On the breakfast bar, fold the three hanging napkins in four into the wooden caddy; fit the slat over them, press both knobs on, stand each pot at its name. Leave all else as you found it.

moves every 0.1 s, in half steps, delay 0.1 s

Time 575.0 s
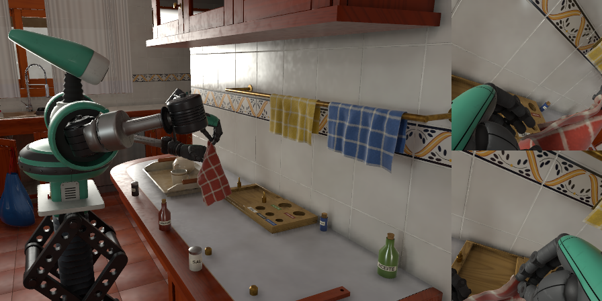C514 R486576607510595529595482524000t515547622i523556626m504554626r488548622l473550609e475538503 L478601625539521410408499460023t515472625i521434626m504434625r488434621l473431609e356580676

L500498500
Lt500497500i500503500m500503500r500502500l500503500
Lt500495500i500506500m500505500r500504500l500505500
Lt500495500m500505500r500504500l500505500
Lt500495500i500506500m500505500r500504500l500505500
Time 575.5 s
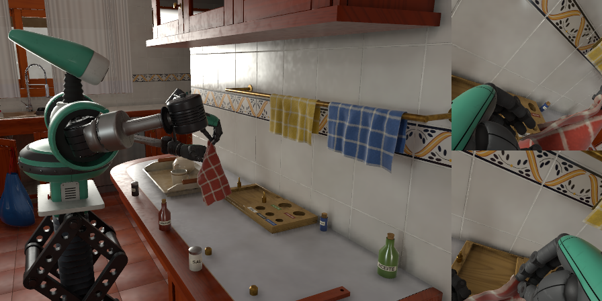C514 R486576607511595529595482524000t515547622i523556626m504554626r488548622l473550609e475537503 L478601625539521410408499460018t515470625i521437626m504436626r488435621l472434609e356580676

Lt500495500i500506500m500505500r500504500l500505500
Lt500495500i500506500m500506500r500504500l500505500
Lt500495500i500506500m500506500r500505500l500505500
Lt500495500i500506500m500506500r500505500l500505500
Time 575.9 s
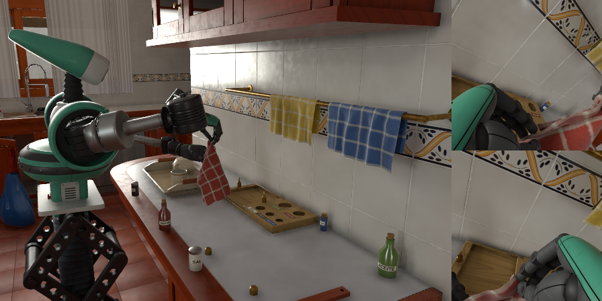C514 R486576607511595529595482524000t515547622i523556626m504554626r488548622l473550609e475538503 L478601625539521410408499460005t515464625i521444626m504443626r488441621l472440609e356580676

Lt499495500m500505500r500505500l500506500
Lt499494499i500506498m500506499r500505500l500506500
Lt500493499m500505499r500505500l500506500
Lr500505500
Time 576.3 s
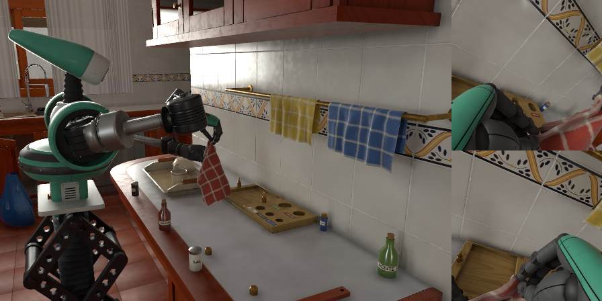C514 R486576607511595529595482524000t515547622i523556626m504554626r488548622l473550609e475538503 L478601625539521410408499460000t515460625i521448626m504449626r488447622l472447610e356580676

Lt502483494i499509497m500504498r500505500
Lt504469485i498517493m501508495
Lt506460476i497524488m501512493
hold
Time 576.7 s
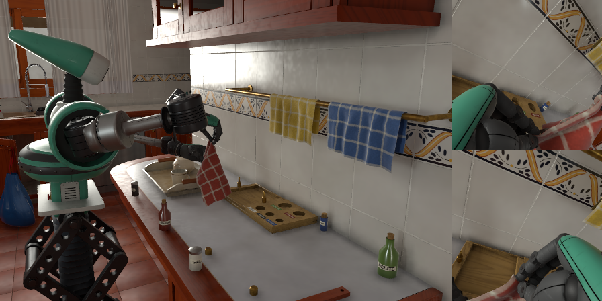C514 R486576607511595529595482524000t515547622i523556626m504554626r488548622l473550609e475538503 L478601625539521410408499460000t514457625i521449626m504451626r488452622l472451609e356580676

hold
Lt506463478
hold
hold
